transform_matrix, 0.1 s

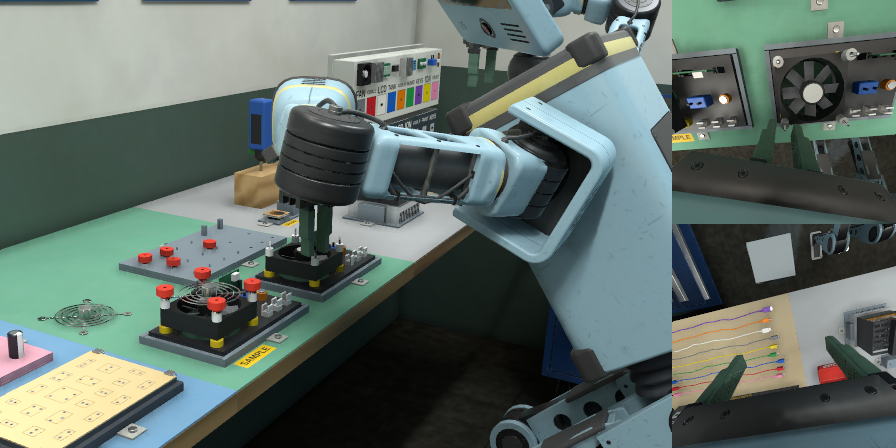R 376 -480 273, 0 0 -100, 0 100 0, 110. L 382 278 81, 0 0 -100, -31 -95 0, 21. Base. Camera -185 1335 470, 43 -86 -28, -89 -46 4
right matrix: -1.000 -0.001 0.001 0.376 -0.001 1.000 -0.001 -0.480 -0.001 -0.001 -1.000 0.273; gripper: 0.110
left matrix: 0.950 -0.312 -0.001 0.382 -0.312 -0.950 0.000 0.278 -0.001 0.000 -1.000 0.081; gripper: 0.021
base: 0.000 0.000 0.000

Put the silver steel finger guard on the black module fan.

left matrix: 0.950 -0.312 -0.002 0.399 -0.312 -0.950 0.000 0.297 -0.002 0.000 -1.000 0.103; gripper: 0.029
